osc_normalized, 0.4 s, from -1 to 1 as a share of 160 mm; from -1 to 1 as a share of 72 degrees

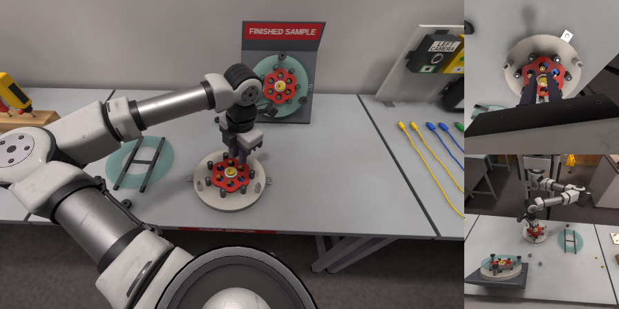R 617 0 93, 0 0 -100, -74 -67 0, 20. Base. Head 3 50. Camera 247 2 548, 64 3 -77, 5 -100 0

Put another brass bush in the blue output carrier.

[0.000, 0.000, 0.000, 0.000, 0.000, 0.000, 0.64, -0.036, 0.267, -0.001, 0.000, 0.000]
